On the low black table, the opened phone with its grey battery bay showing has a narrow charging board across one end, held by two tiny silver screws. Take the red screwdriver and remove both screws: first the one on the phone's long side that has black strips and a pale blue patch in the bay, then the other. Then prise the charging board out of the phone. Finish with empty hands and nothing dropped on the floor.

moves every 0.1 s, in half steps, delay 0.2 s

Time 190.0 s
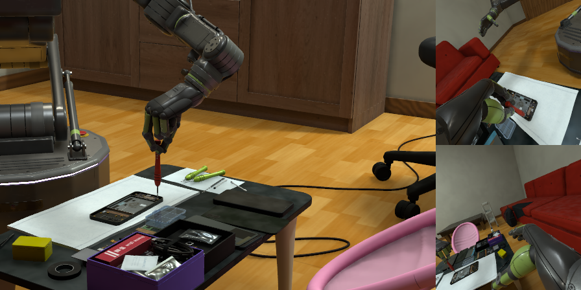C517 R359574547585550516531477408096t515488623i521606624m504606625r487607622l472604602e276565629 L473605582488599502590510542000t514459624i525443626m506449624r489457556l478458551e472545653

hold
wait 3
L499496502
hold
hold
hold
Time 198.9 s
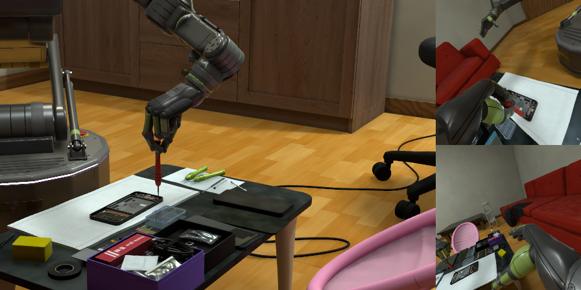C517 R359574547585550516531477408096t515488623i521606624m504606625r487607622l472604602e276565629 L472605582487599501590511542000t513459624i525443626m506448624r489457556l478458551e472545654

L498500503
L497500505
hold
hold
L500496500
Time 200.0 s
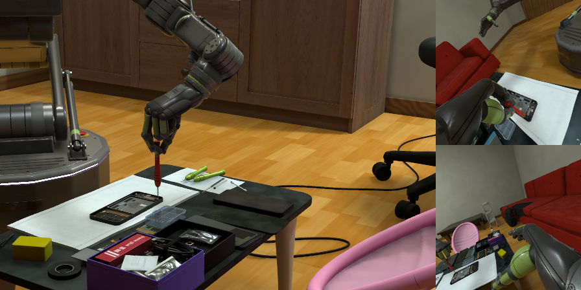C517 R359574547585550516531477408096t515488623i521606624m504606625r487607622l472604602e276565629 L472606582487599501590511542000t513459624i525444626m506448624r489457556l478458551e472545653

hold
L499498502500498500500
L500500500499488502500
L502500501499474502500
L501500506500462500500e534522566
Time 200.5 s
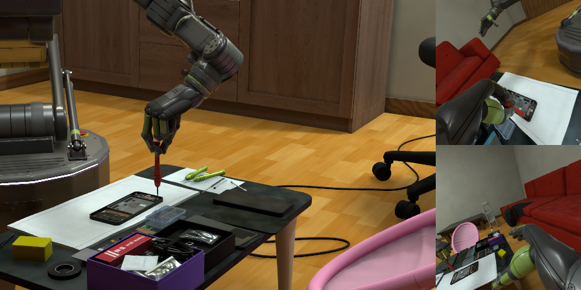C517 R359574547585550516531477408096t515488623i521606624m504606625r487607622l472604602e276565629 L472606582487599501589511543000t513459624i525444626m506448624r489457556l478458551e472546654

L501500506500452500500t503493498i497508497
L498500506499446502500t503492497i497509497m500501500
L497500505499446502500t503491497
L498500503500446500500t504491497
L498500503500448500500i498510496
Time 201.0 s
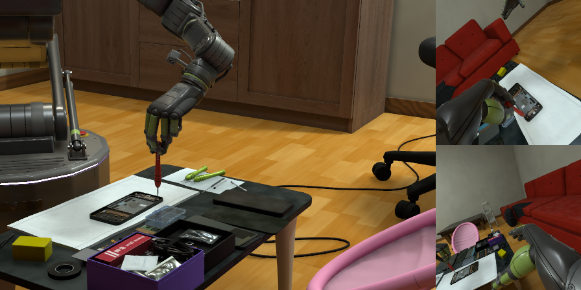C517 R359574547585550516531477408096t515488623i521606624m504606625r487607622l472604602e276564629 L472606583487599496564511576000t513459624i524443626m506448624r489457556l478458551e480551671

L498500503500448500500
L498500503500446500500
L498500503500446500500
L495500504500448500500t503489497i497507498m500503499
L496500502500446500500
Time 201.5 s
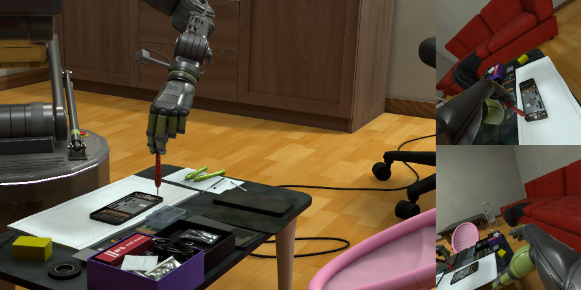C517 R359574547585550516531477408096t515488623i521606624m504606625r487607622l472604602e276565629 L472606583491599490519511598000t513459624i525445626m506448624r489457556l478458551e485551685

L496500500500446500500
L496500500500446500500
L497500501500446500500
L497502501501446498500
L496500500501446498500
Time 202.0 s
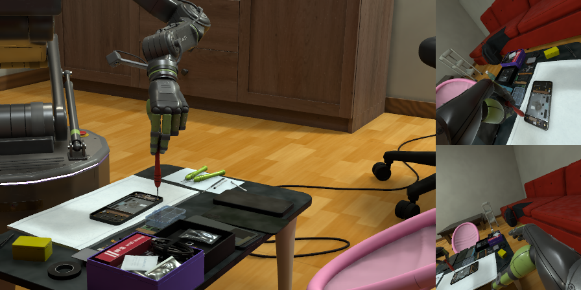C517 R359574547585550516531477408096t515488623i521606624m504606625r487607622l472604602e276565629 L471606584496599487470512595000t513458624i525443626m506449625r489457556l478458551e482557688

L496500500500446500500
L497500498500446500500e460530466
L497500498501444498500
L497500498501444498500
L497500498503446499500
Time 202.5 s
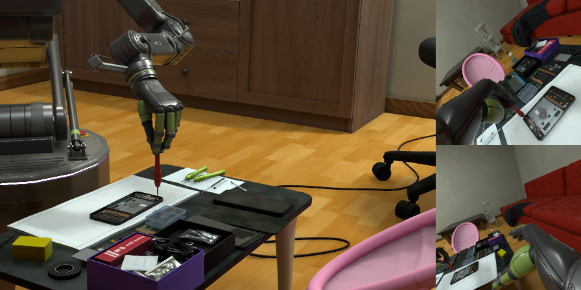C517 R359574547585550516531477408096t515488623i521606624m504606625r487607622l472604602e276565629 L471606583503599486428512568000t513458624i525443627m506449625r489457556l478458551e472567682

L497500498503448499500
L497498498500448500500
L497498498500446500500e458500447
L497500498503446499500
L498498499503448499500t502492497i498508497m500502499
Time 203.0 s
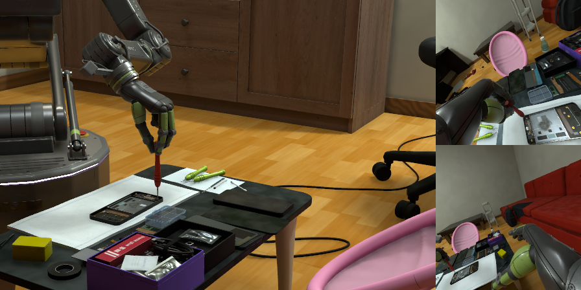C517 R359574547585550516531477408096t515488623i521606624m504606625r487607622l472604602e276565629 L470606583509599489404512524000t513458624i525443627m506449625r489457556l478458551e459572670

L498498499500448500500t502494498m500501499
L499498497500448500500
L499498497500446500500i498507498
L499498497500446500500
L499498497500448500500
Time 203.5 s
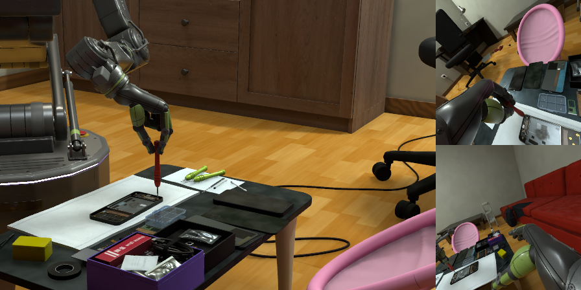C517 R359574547585550516531477408096t515488623i521606624m504606625r487607622l472604602e276565629 L470606582513599496404511474000t513458624i525443626m506449624r489457556l478458551e447569655

L501498498500450500500
L501500498500460500500
L500500500501472498500
hold
L502498501500496500500
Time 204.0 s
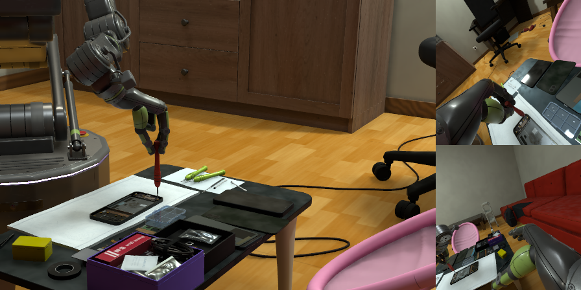C517 R359574547585550516531477408096t515488623i521606624m504606625r487607622l472604602e276565629 L469606582513599502425511435000t513458624i525443627m506449624r489457556l478458551e438559641

hold
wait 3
L502500501
hold
L502500501
L502500501
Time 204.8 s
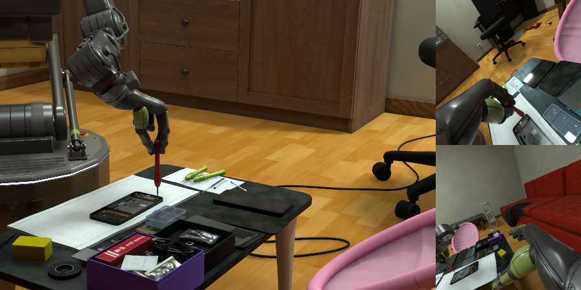C517 R359574547585550516531477408096t515488623i521606624m504606625r487607622l472604602e276565629 L470606582514599503427512432000t513458624i525443627m506449624r489457556l478458551e437556639

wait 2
L502494501
L500488500500504500500
L499486502500522500500m501500500
L497488505500542500500
L498492506498564499500t502493497
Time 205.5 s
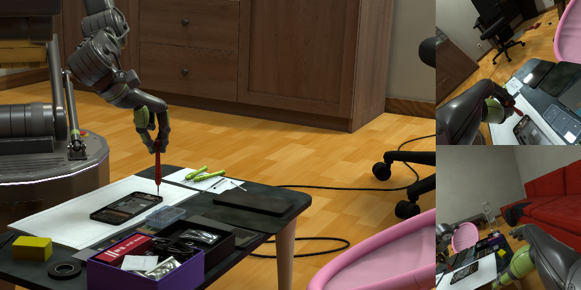C517 R359574547585550516531477408096t515488623i521606624m504606625r487607622l472604602e276565629 L470606582514599503427512433000t513458624i525443627m506449624r489457556l478458551e437556639

L501496506500582500500t502491497i498508497m500501500
L501498506500588500500t502490496i498509496e569540589
L501498506500592500500
L504498505500592500500m500502499
L505498503499590502500
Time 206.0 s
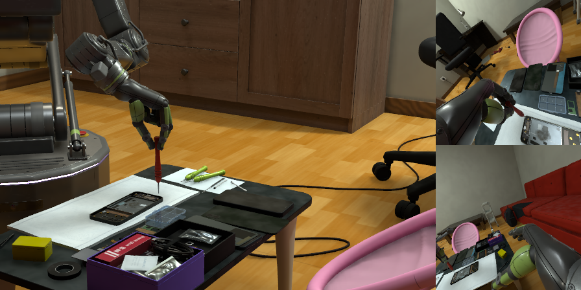C517 R359574547585550516531477408096t515488623i521606624m504606625r487607622l472604602e276565629 L470603582513599494401512490000t513458624i525443626m506449624r489457556l478458551e449570658

L505498503499590502500t503490497i497508498m500503498
L507498504499590502500e583466578
L508498503499590502500e582450566
L511498502501590503500
L509496501500586504500
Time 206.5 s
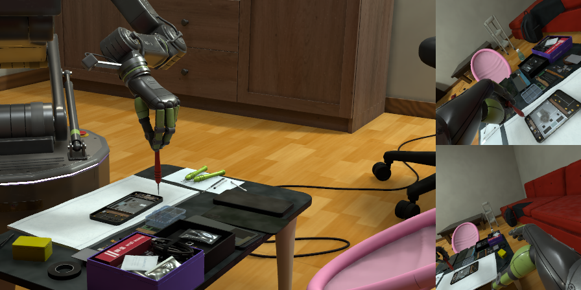C517 R359574547585550516531477408096t515488623i521606624m504606625r487607622l472604602e276565629 L470604583505599487428513569000t513458624i525443626m506449624r489457556l478458551e470568681

L510494499498580503500
L509494496498574503500
L510494495498568503500
L509494494499562502500
L507494493499564502500
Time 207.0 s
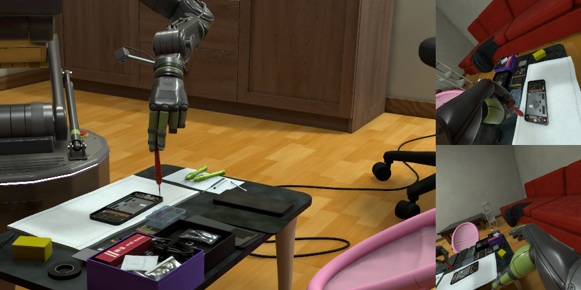C517 R359574547585550516531477408096t515488623i521606624m504606625r487607622l472604602e276565629 L471604584494599489493511599000t514458624i525443627m506449624r489457556l478458551e485553688

L504496493499568502500
L502498494499572502500
L500500496497574501500m499502499
L500500496497574501500
L500502496500564500500
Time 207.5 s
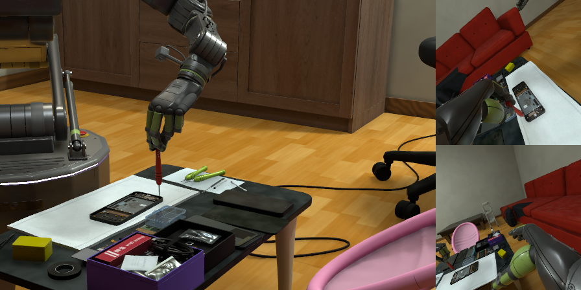C517 R359574547585550516531477408096t515488623i521606624m504606625r487607622l472604602e276565629 L473604583487599495558511581000t514458624i525443627m506449624r489457556l478458551e483550675

L500502496501548498500
L501500498501526498500
hold
Lt501494497i498507497m500501499
hold
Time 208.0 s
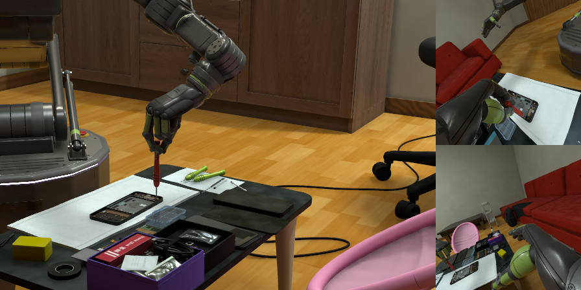C517 R359574547585550516531477408096t515488623i521606624m504606625r487607622l472604602e276565629 L472605582485599501590513542000t513458624i525443627m505449624r489457556l478458551e471544652

Lt501494498
L501496503504500498500t502493498
L502496504507500497500
hold
hold
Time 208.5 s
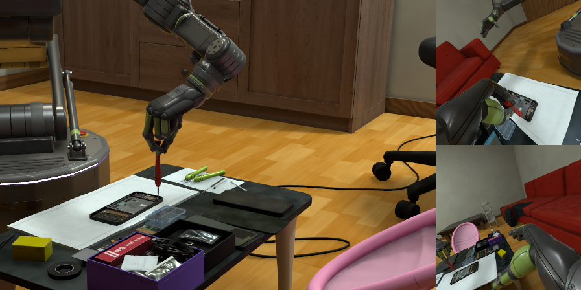C517 R359574547585550516531477408096t515488623i521606624m504606625r487607622l472604602e276565629 L473605582486599503590511542000t512458624i525443626m505449623r489457556l478458551e471543652

hold
hold
hold
L497496501
hold
hold
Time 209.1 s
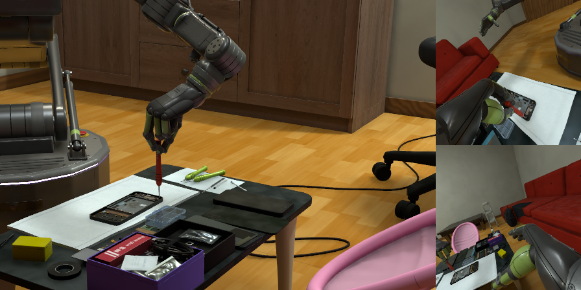C517 R359574547585550516531477408096t515488623i521606624m504606625r487607622l472604602e276565629 L473605582487599505590510542000t512458624i525443626m505449624r489457556l478458551e471543651

L497500501
hold
L496500502
hold
hold
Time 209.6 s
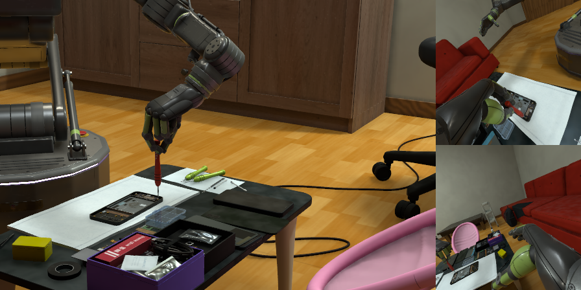C517 R359574547585550516531477408096t515488623i521606624m504606625r487607622l472604602e276565629 L472605582487599505590510542000t512458624i525443626m505449624r489457556l478458551e471543651

hold
hold
L500498500
L500500500
L500502500
hold
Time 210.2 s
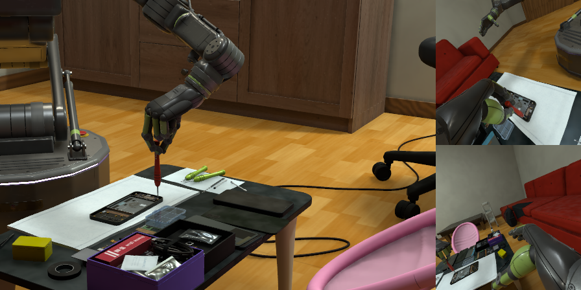C517 R359574547585550516531477408096t515488623i521606624m504606625r487607622l472604602e276565629 L472606582487599505590510542000t512458624i525443626m505449624r489457556l478458551e471544651

hold
hold
L501500503500488500500
L501502506499474502500
L501502506499460502500t503493498e542526572
L500500504500452500500t504492498i498507498m500502500
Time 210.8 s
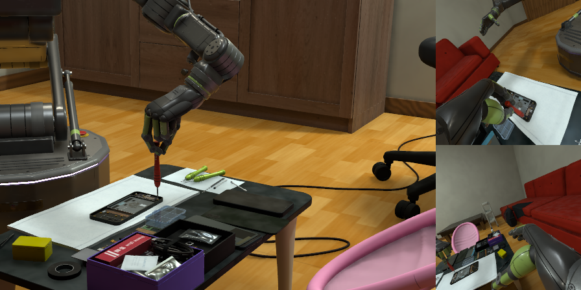C517 R359574547585550516531477408096t515488623i521606624m504606625r487607622l472604602e276565629 L472606582487599505590510543000t512458624i525443626m505449624r489457556l478458551e472545653

L498500506500448500500t504491497i498508498
L500500504500444500500t504490496m500502499
L500502504500446500500t503490497i497509497
L498502506499446502500
L498502506500446500500
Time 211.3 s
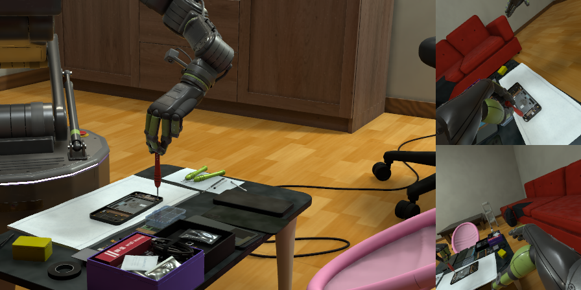C517 R359574547585550516531477408096t515488623i521606624m504606625r487607622l472604602e276565629 L472606583486599498560510579000t513458624i525443626m505449624r489457556l478458551e482550673

L498502503498446499500
L496502502498446499500
L495502504500446500500
L495502504500448500500
L496502502500446500500
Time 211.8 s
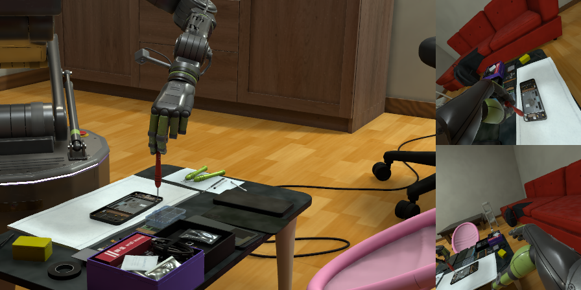C517 R359574547585550516531477408096t515488623i521606624m504606625r487607622l472604602e276565629 L472606583488599491514511598000t513458624i524443626m505449624r489457556l478458551e487549685

L496502500500446500500
L496502500499446497500
L496502500499446497500
L496500500500446500500
L496500500500444500500
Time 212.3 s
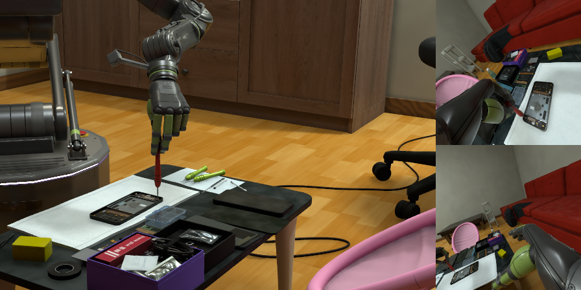C517 R359573547585550516531477408096t515488623i521606624m504606625r487607622l472604602e276564629 L471606584494599486465511593000t512457624i524443626m505449623r489457556l478458551e483556688

L496500500501446498500e462532467
L497500498501446498500
L497500498501446498500
L495500497501446498500
L497500498500446500500
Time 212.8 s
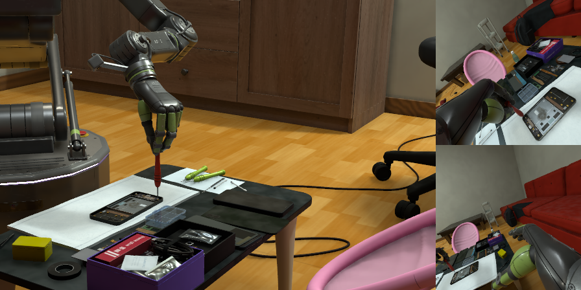C517 R359574547585550516531477408096t515488623i521606624m504606625r487607622l472604602e276565629 L470606583501599484424511564000t512457624i524443626m505449623r489457556l478458551e473565681

L497500498500446500500e455510451
L497500498501446498500
L497500498501448498500
L497500498500448500500
L497498498500446500500
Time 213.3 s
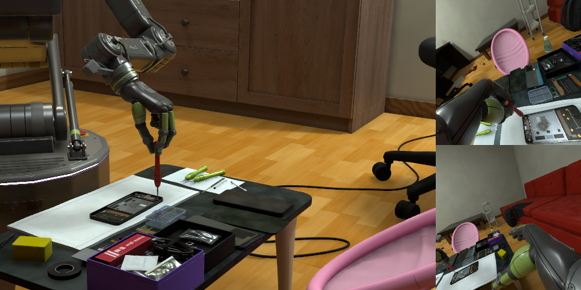C517 R359573547585550516531477408096t515488623i521606624m504606625r487607622l472604602e276564629 L470606583508599487402511519000t513457624i524443626m505449623r489457556l478458551e460570668

L499498497501446498500
L499500497501446498500
L499500497500448500500t502493497i499508497
L501498498500448500500t502494498i499507497m501501500
L502498497500450500500
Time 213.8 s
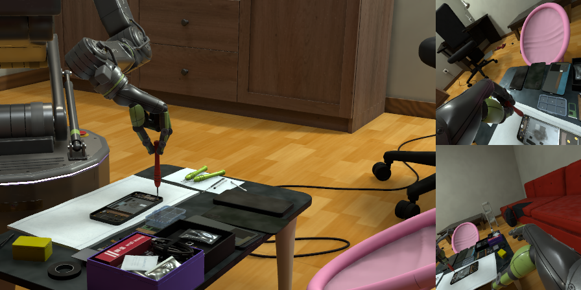C517 R359574547585550516531477408096t515488623i521606624m504606625r487607622l472604602e276564629 L469606582514599493406511468000t512457624i524443626m505449623r489457556l478458551e447567654

L499500497500460500500t503494498
L500500500500474500500t503493498
L502498501500486500500t503492497
hold
Li497508498
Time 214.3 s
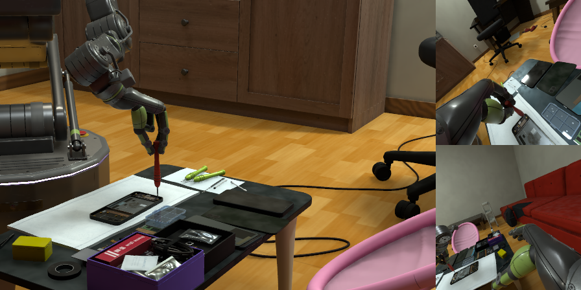C517 R359574547585550516531477408096t515488623i521606624m504606625r487607622l472604602e276564629 L469606582515599499426511434000t513458624i525443626m506449624r489457556l478458551e438558641

hold
hold
hold
L502500501
hold
